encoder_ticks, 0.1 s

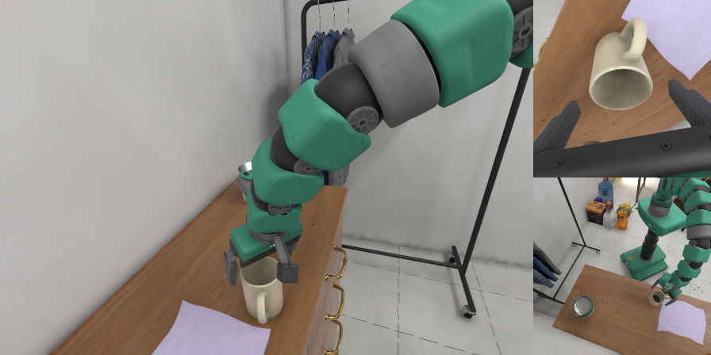R joints -47 17 -15 16 -2 17 67, 404 580 115, 37 5 -93, -14 99 0, 110. Torso joints 333. Camera 31 692 484, 84 -32 -44, -39 -92 -8
1518,2247,1873,2231,2026,2238,2805,110,333

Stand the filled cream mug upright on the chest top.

1508,2234,1880,2227,2039,2256,2786,110,333
